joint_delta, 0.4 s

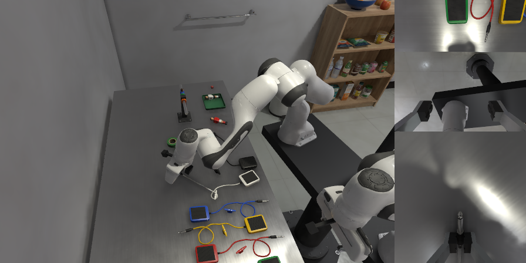R joints 32 47 -26 94 10 37 57, 761 -268 25, 14 -19 -97, -77 -63 1, 9. L joints 24 -29 -8 158 -5 51 10, 403 262 202, 0 0 -100, -17 -99 0, 80. Camera 913 454 974, -23 -69 -69, -94 33 -1

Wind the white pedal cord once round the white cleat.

R430570558351490530371491 L500501500499500501500500
